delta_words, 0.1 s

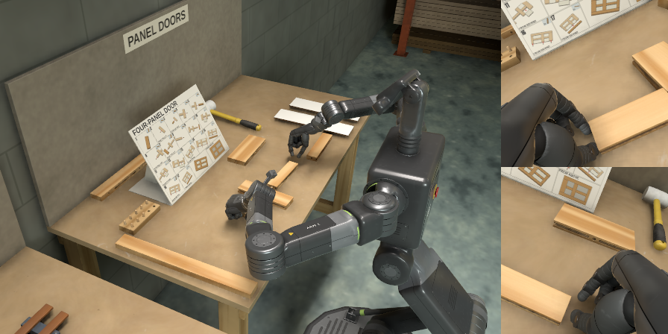R 190 1050 1620, -16 95 -26, -86 0 51, 4, tips 15 33 124, 15 61 126, 6 43 74, -10 40 66, -21 39 60. L -12 1084 1282, 15 95 26, 86 0 -51, 4, tips 15 -33 125, 16 -60 125, 6 -44 74, -10 -40 66, -22 -39 59. Base. Camera 1100, 1 57 82, 100 -1 0

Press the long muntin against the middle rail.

R right 1 down 9 tipaway 0t500500500i501500499m500500500r500500499l501500499 L near 3 close 1t500500500i500500500m500500500r500500500l500500499 B500500500
